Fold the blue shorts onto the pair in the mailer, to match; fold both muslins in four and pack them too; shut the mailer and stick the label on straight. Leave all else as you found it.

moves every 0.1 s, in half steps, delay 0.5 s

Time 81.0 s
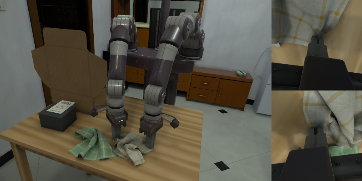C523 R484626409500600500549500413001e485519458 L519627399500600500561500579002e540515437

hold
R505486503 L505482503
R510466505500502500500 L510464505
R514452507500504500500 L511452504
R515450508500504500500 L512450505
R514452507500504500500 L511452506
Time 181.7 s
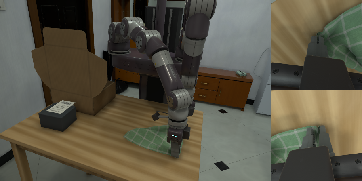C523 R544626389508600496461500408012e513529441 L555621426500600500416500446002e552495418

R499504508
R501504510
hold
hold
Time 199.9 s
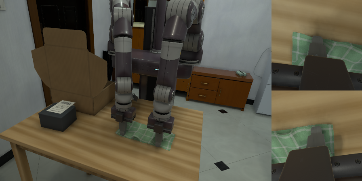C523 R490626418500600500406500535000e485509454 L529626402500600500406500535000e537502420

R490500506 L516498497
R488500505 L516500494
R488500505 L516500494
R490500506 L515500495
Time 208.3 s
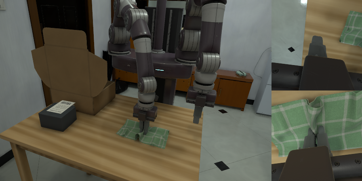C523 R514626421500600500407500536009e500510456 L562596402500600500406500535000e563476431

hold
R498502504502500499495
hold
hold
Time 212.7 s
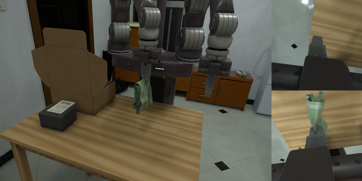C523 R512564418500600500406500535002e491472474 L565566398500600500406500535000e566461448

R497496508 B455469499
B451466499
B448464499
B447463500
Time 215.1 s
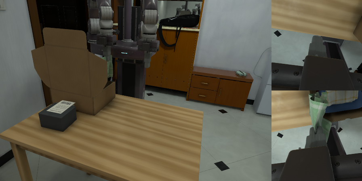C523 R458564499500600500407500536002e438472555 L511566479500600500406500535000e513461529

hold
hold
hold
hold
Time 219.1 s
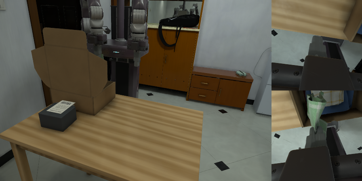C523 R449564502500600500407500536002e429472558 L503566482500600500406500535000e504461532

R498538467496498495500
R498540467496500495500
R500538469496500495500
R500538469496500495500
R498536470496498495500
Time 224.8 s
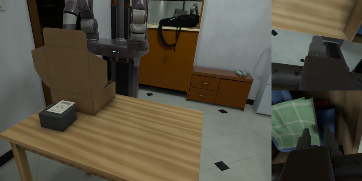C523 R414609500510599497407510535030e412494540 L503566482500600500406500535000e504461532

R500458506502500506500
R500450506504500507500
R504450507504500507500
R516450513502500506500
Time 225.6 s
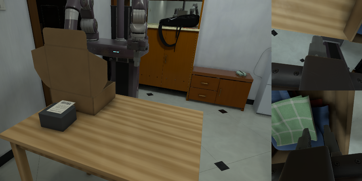C523 R413602501503600499406503535030e413488542 L503566482500600500406500535000e504461532

R531448521
R519466513
hold
hold
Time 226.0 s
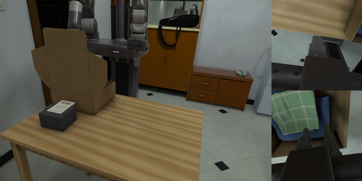C523 R418591504500600499406500535030e417480549 L503566482500600500406500535000e504461532

hold
hold
hold
B496500500
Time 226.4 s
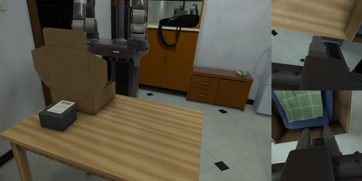C523 R425581508500600499406500535030e420473556 L503566482500600500406500535000e504461532

B485500500
B470500500
B457500500
B448500500
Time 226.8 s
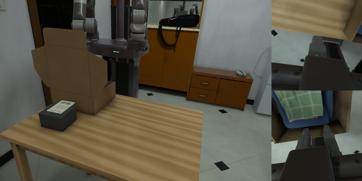C523 R425581508500600500406500535030e420473555 L503566482500600500406500535000e504461532

B444500500
B445500499
B452500499
B464500500
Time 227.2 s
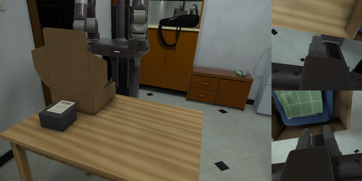C523 R427582515500600500406500535030e424473567 L506567489500600501406500535000e508461544

R497502497 B479500500
hold
hold
hold
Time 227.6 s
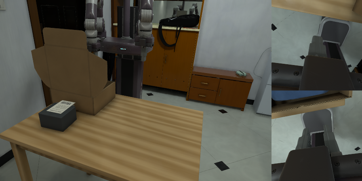C523 R436581538500600500406500535030e432474587 L515566512500600500406500535000e516461564

hold
hold
hold
hold
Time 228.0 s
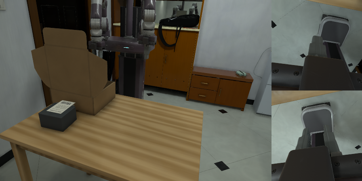C523 R439581545500600499406500535030e434474592 L517566519500600500406500535000e518461569

hold
hold
hold
R472490489486502502503 L487494482486498502513
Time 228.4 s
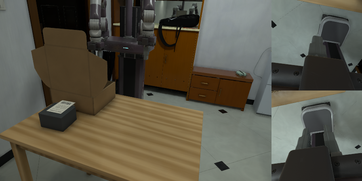C523 R439581545500600500406500535030e434473592 L517566519500600500406500535000e518461569

R444480474474504504505 L475490461471496504525
R431476469469504503500 L468486454467496505500
R430476468467504505503 L468486451467498505513
R430476468467506505500 L470488449464498504500
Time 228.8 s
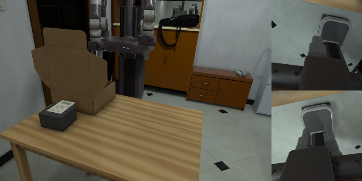C523 R438581545500600500406500535030e434474592 L517566518500600500406500535000e518461569

R433476468468506506500 L472488453466496506503
R438478471471502509500e485492513 L473486457470496508500
R445480473474500512505e486490502 L473488460472496508500e497502500
R447482472474500512500 L475490458472496508500e494508500
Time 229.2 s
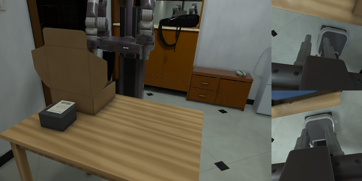C523 R427578539498598482407505537038e429471598 L512564510498598482406504533037e516461571

R448482471474502512503 L473490460474496509505
R447480472474502512500 L475488461474496509500
R451478474476500512500 L477488467475498508500
R466486485484500509500 L483494480484498506500
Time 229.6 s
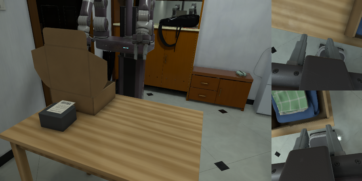C523 R414573532493592461408509538043e425469601 L506562500495592460404507529041e515461572

Re504524523
Re505520522 L498498501497500500500
R493492495495500504504 L496496493493500501504
R469484479482498513500e491498487 L484492472481498508500e499504496
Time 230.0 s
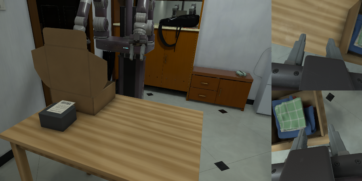C523 R403570525486582445407509537046e422472603 L501561491491582444403506525046e514463570

R447480466473498521504e481492472 L472490455471498515508
R436478463468500525500e478502469 L467488449466496516500
R442478463467498520503e476514476 L470488452469500516503
R453480469469494510500 L476486460475510517500
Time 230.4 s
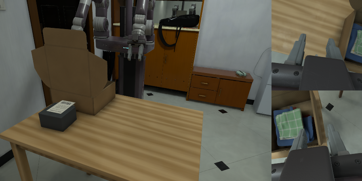C523 R400569524483579441407508536046e423475606 L500560489490579439403506524046e513464570

R465482475472488501500 L480490467477520517500
R468482475473484497500 L480490470480524517500
R468484475475484495505 L480492470482524516505
R468486475475486495500 L480492470482522516500
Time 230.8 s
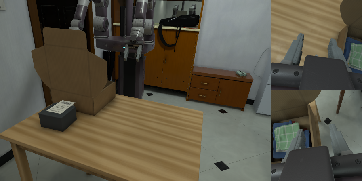C523 R390565516475563427406502534057e418475600 L494558479485564424402501521057e512469565

R469486476476484497503 L482492473482524516503
R472486479479478497500 L483490475485528516500
R476486481482474494500 L486492475489532515500
R477488483485472495500 L488494476492534515500
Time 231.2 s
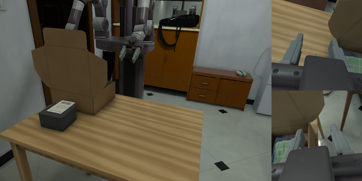C523 R382561510481547414403507524062e411479597 L490557471468549419406494534062e514474558

R477488483485472495505 L487494479492532515505
R477488483483472496500 L487492479490532513500
R479488484486472499500 L489492481491532511500
R480488486493472504500 L490494482491534502500
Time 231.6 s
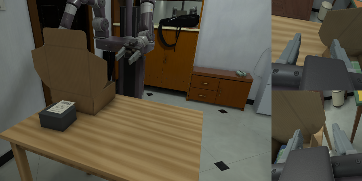C523 R375558505496534406401512509065e401485594 L485555464448535422415489552065e518480549

R481488484496470511500 L490494482490536495500
R483488483498468513500 L490494482489534494500
R481488484498470513500 L490494482489534494500
R480488486499470514500 L490494482489534494500
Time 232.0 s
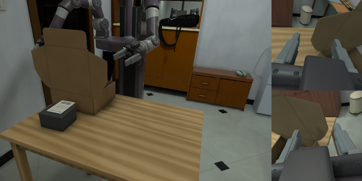C523 R370556500517523404402515486070e390492590 L482554459428525435431486571070e522488540

R485492489498474513500 L493496485492528494500
R492496497 L498496494496514495500
hold
R501494504500500500500
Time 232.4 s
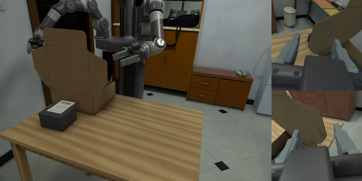C523 R366554497537523410407508464070e382499587 L480553455414523454452493587070e525496532

L503498503498500501500
hold
hold
hold
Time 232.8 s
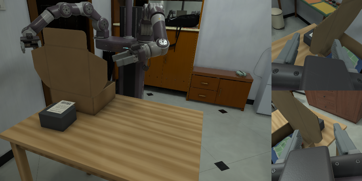C523 R364553494548525416413501450070e379504585 L478553452409526468466498594070e526501529

L500496503
R503496503
R503496503
hold
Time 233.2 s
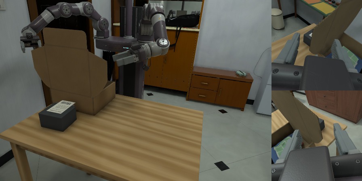C523 R364553495548525416413502450070e379504585 L479553452409525468466499594070e526501528

hold
R513504484 L480504496
R523510465 L458510488
R526512454 L450514485
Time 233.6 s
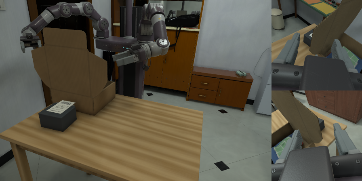C523 R364553494548525416413502450070e379504585 L478553452409525468466499594070e526501528

R528514455 L452514484
R527512458 L451510486
R526510462 L456508488
R517504477 L472506495
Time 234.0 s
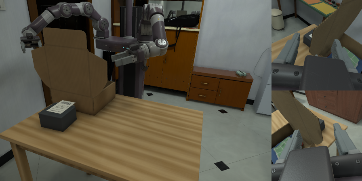C523 R366554491548525416413501450070e380506582 L474554450409525468467499594070e523503527

R508500493 L492500499
hold
hold
hold
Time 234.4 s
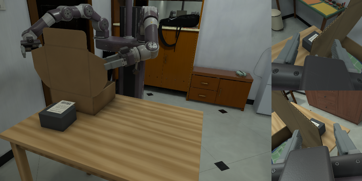C523 R372557481549525416413502450070e382511577 L464557447409525468467499594070e518508525

hold
L501498502
R498500501 L501498502
hold
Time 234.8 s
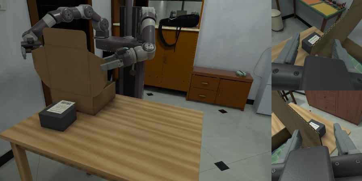C523 R373557480548525416413502450070e383511576 L462557446409525468466499594070e517508525

R500498503 L501498502
hold
hold
R505498506500502500488 L501498507500498500488
R509498508500502500476 L499498511500498500476
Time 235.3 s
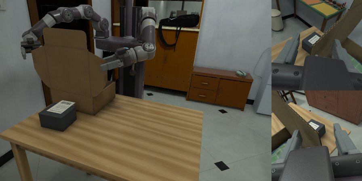C523 R372558480548525416413502450070e383512576 L462557446409525468466499594070e517509525

R511496509500502500500 L499496514500496500500
R509496508500504500488 L499498514500496500488
R509498508 L498498513
R511498509498504501495 L498498513500498500495
R513498515498508501500 L497498518500492500500
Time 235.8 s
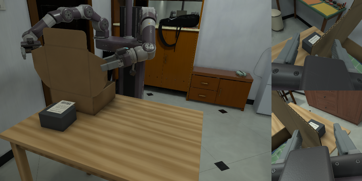C523 R373558480548525416413502451052e383510577 L462557446409525467466499594052e517507525

R520496517500510500492 L494498526500488500494
R527496519500512500500 L492496533500488500500
R526498518500512500500 L492498533500488500497
R526496515500514500497 L491496526500486500500
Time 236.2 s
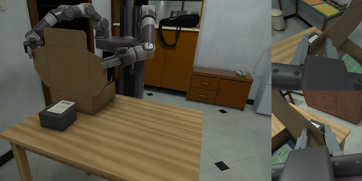C523 R374557481546525415412502453034e385508577 L462557449410525465464499593034e517505527

R526498512501516502496 L488496523500484500495
R525498510501518502500 L488498523500482500497
R526498512500518500497 L490498525500480500497
R523496512500518500500 L490498525500480500500
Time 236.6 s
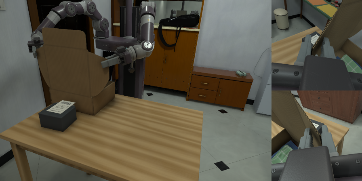C523 R377557485537525411408501462022e389500581 L462557454413525457455499589023e515497532

R522498510500520500497 L490498522499480498500
R522498507500524500500 L487498519500478500500
R522498505500526500500e543492510 L487498516500474500500e482494513
R523498502501528502500e525498505 L486498515500472500500e468488527
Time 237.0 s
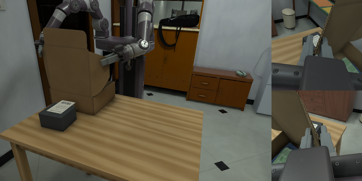C523 R382557488526525407404501473017e396494584 L460557458419525446444499583018e512492538

R521498500501528502500 L486498515500470497497
R521498500501528502500 L485496516499472498497
R521498503500528500500 L486498515500472500500
R518498500500528500500 L488498510500472500500
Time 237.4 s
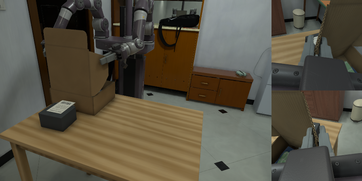C523 R385557489513525404401501487013e401492585 L459557462427525436434499575015e509489542

R516496497501526502500 L485498507500472500500
R516498494501526502500 L485498507500474500500
R516498494498526501500 L485498507500474500500
R516498494498524501500 L487498506499474498500
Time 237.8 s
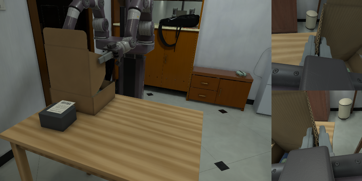C523 R390557489491526404400500509013e412489587 L456557465444525421418500558012e500486550

R515498495500524500500 L485498507499476498500
R515498495500526500500 L485498507500476500500
R516496497501524502500 L485498507500476500500
R510498499501516502500 L491498508500484500500
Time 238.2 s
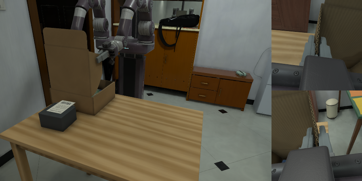C523 R393557489473526407404500528013e420489585 L453557466460526412409500541012e493486554

R506496500 L497498505
hold
hold
R501498502498500501513 L500496503499500498514
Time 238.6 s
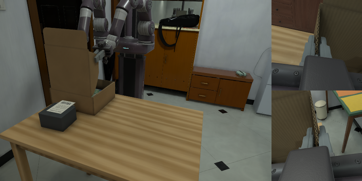C523 R396557488457526414411500545013e426490582 L450557467476526406403500524012e486487556

Re499508508
L500498503500500500500
hold
R501498502500500500512 L500498503500500500513
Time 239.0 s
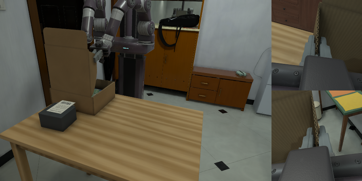C523 R397557487452526416413500549013e427490581 L449557468481526405402500520012e485487556

hold
R500498503500500500513 L501498502500500500513
hold
R503498503500500500513 L500498503500500500512
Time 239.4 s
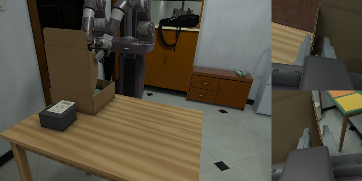C523 R397557487452526416413499549027e427491582 L449557468481526405402500520026e485487556

hold
hold
hold
R498496504500498500497 L504498502500502500497
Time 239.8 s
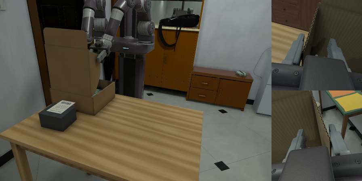C523 R397557487452526416413500549052e427490582 L449557468481526405402500520053e485487556

R500496506500496500496 L508496501500504500496
R500498506500496500500 L510496502500504500500
R498498507500496500497 L510496502500504500497
R498498507500496500500 L510498502500504500500
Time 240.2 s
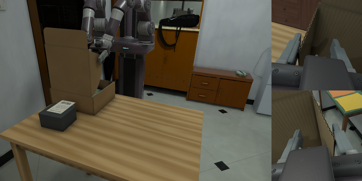C523 R397557487452526416413499549065e427490582 L449557468481526405402500520065e485487556

R500498506499496498497 L508498503500504500497
hold
R500496503500498500497 L503498503500502500497
L501498502
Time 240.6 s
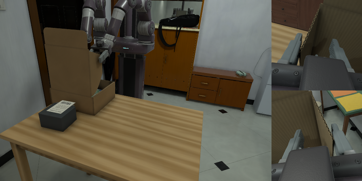C523 R396557488455526414411499546058e426490583 L451557468478526406403500523058e487486556

R500498503500500500497 L501498502498500501497
R501498502
R501498502500500500497 L500498503500500500497
hold
